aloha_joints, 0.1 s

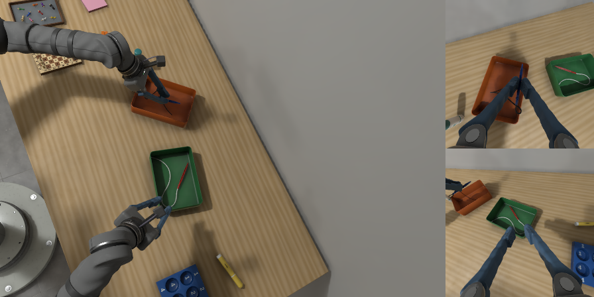R joints 43 41 -32 104 -151 86 -17, 663 -219 177, 60 35 -72, 49 -87 -2, 22. L joints 56 20 -42 73 68 -84 -150, 769 127 135, 56 -28 -78, -45 -90 0, 5. Camera 530 -377 1186, 33 25 -91, 92 -31 24
[0.986, 0.352, -0.732, 1.283, 1.188, -1.465, -2.619, 0.04, 0.744, 0.718, -0.555, 1.810, -2.632, 1.501, -0.304, 0.18]

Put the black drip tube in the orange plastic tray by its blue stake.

[0.923, 0.374, -0.708, 1.251, 1.158, -1.378, -2.714, 0.02, 0.745, 0.718, -0.556, 1.810, -2.633, 1.502, -0.303, 0.18]
